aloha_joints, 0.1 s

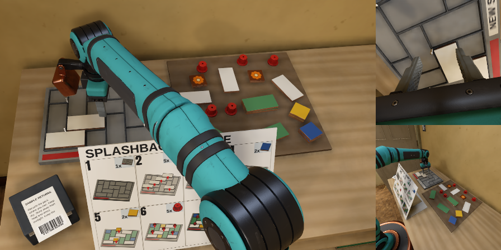R joints -16 15 88 0 76 -56, 782 202 90, 0 0 -100, -95 31 0, 57. Base. Camera 111 231 884, 54 -24 -81, -32 -95 6
[-0.272, 0.267, 1.539, 0.004, 1.328, -0.980, 0.52, 0.000, 0.000, 0.000]

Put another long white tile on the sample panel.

[-0.157, 0.248, 1.553, 0.003, 1.334, -0.797, 0.52, 0.000, 0.000, 0.000]
